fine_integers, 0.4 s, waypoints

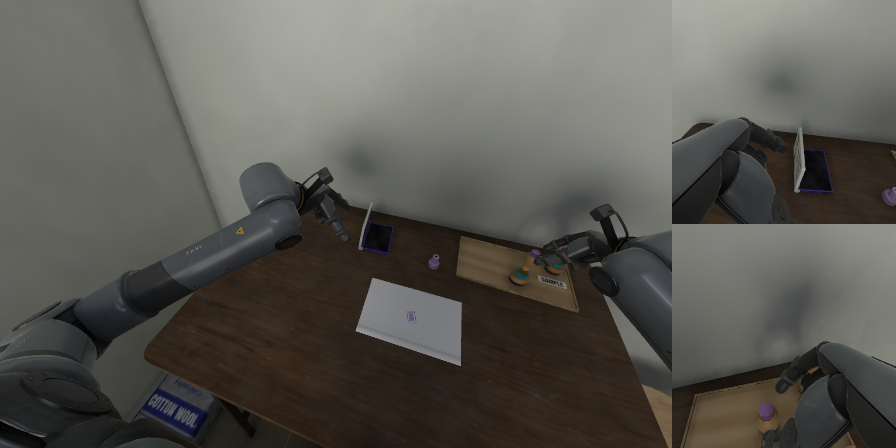R 661 -257 114, 23 53 -82, 84 -54 -11, 26, tips 17 17 123, 26 75 125, 6 43 75, -13 40 67. L 568 177 154, 19 -59 -79, -91 -40 8, 65, tips 17 9 123, 29 -101 125, 6 -44 75, -13 -40 67. Base. Head 21 41. Camera 129 30 553, 70 26 -66, 35 -94 0
66081,-25668,11429,-23776,-12424,-6600,2587,1706,1686,12315,2609,7497,12475,560,4348,7491,-1311,4035,6677,56763,17709,15391,22203,-14135,6940,6525,1683,923,12281,2859,-10146,12482,560,-4360,7492,-1312,-4035,6659,0,0,0,3597,7216

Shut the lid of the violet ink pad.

65737,-26597,14260,-23784,-12435,-6587,2578,1720,1633,12318,2619,7544,12474,560,4337,7497,-1313,4035,6688,56731,17709,15387,22205,-14135,6941,6565,1759,858,12271,2836,-10173,12461,560,-4361,7503,-1322,-4034,6669,-2,0,1,3622,7201
